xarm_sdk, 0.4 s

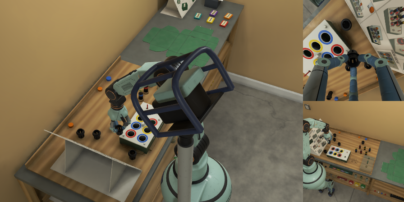R 376 -36 1039, 0 1 -100, 91 41 1, 29, tips 0 -23 146, 19 10 146, -20 12 147. Base. Camera -200 836 2313, 29 -63 -72, -90 -44 2
arm.set_servo_cartesian([376.2, -35.7, 1039.5, 179.5, -0.6, 114.4])
arm.set_gripper_position(173)
arm.move_thumb(0.0, -22.6, 146.3)
arm.move_index(18.5, 10.5, 146.4)
arm.move_middle(-20.3, 11.9, 146.6)
base.move(0.0, 0.0, 0.0)

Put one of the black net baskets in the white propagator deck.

arm.set_servo_cartesian([346.1, -95.2, 1000.8, 179.8, -0.3, 114.3])
arm.set_gripper_position(87)
arm.move_thumb(0.0, -10.2, 140.8)
arm.move_index(3.2, 1.2, 138.6)
arm.move_middle(-3.9, 1.5, 137.6)
